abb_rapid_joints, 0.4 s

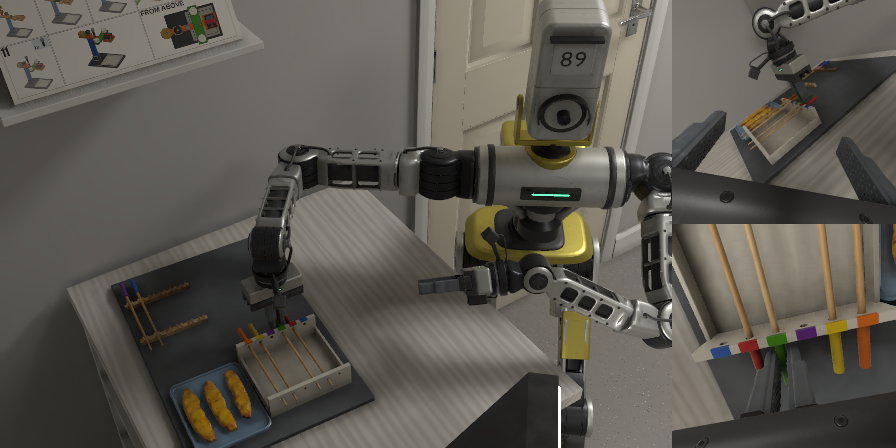R joints 100 97 -94 97 -91 96 -33, 319 -539 57, 0 0 -100, 55 -83 0, 8. L joints 54 4 -69 112 -138 35 -25, 316 -245 166, 10 -99 -12, -77 -1 -64, 110. Torso joints 306. Base. Camera 1476 -255 1258, -77 -10 -63, -10 99 -4
T_ROB_R: MoveAbsJ [100.0,97.1,-94.0,97.4,-90.7,96.2,-33.2], vmax, fine, tool0;
T_ROB_R: g_MoveTo 8.2;
T_ROB_L: MoveAbsJ [53.6,3.6,-69.1,111.8,-137.9,34.9,-24.7], vmax, fine, tool0;
T_ROB_L: g_MoveTo 110.0;
Set_torso [306.4];
Set_base [0.0,0.0,0.0];

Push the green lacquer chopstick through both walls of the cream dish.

T_ROB_R: MoveAbsJ [99.9,96.8,-94.0,97.3,-90.6,96.0,-32.9], vmax, fine, tool0;
T_ROB_R: g_MoveTo 0.1;
Set_base [0.1,0.0,0.0];
